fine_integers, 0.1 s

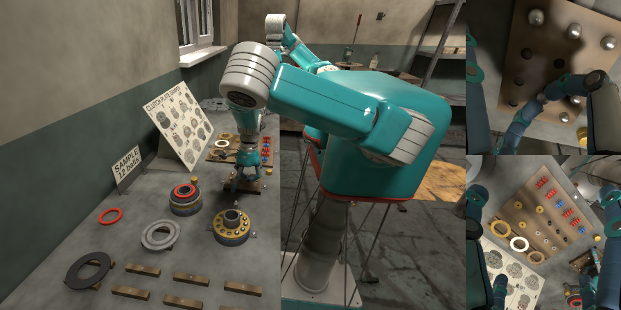R 280 -292 1152, 0 0 -100, 0 100 0, 126, tips 0 -72 123, 71 0 123, 0 71 123, -71 0 123. L 345 63 882, 0 1 -100, 87 -50 0, 8, tips 0 11 110, 86 0 117, 0 -11 110, -89 0 114. Camera 318 713 1366, 11 -85 -51, -99 -13 1
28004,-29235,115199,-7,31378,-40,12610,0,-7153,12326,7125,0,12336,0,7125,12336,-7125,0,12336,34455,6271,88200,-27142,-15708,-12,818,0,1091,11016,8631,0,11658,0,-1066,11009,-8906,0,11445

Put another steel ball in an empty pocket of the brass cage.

28002,-29196,115184,-8,31375,-43,12610,0,-7153,12323,7135,0,12329,0,7135,12329,-7135,0,12329,35293,9029,89772,-27358,-15674,407,0,0,822,10850,8647,0,11573,0,-645,10768,-8456,0,11708
